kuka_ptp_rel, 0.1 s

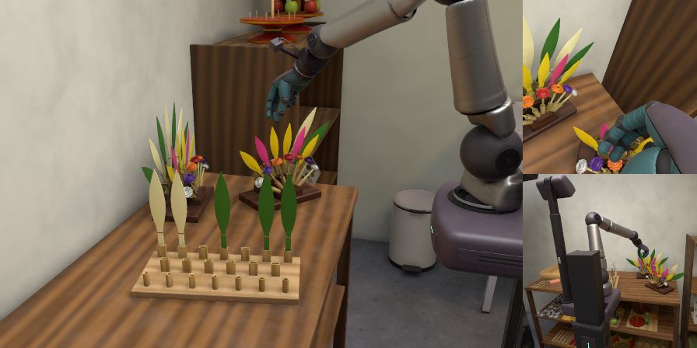R joints -27 21 -58 103 27 28 17, 557 -178 294, 24 19 -95, 60 -80 -2, 21, tips 15 29 124, 24 64 125, 6 64 125, -10 40 67, -22 39 60. Torso joints 684. Base. Camera 213 1055 619, 28 -89 -35, -96 -29 -1

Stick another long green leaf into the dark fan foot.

PTP_REL {A1 -4.73, A2 3.16, A3 -2.44, A4 -1.75, A5 -2.92, A6 3.99, A7 7.59}
GRIP(20.3)
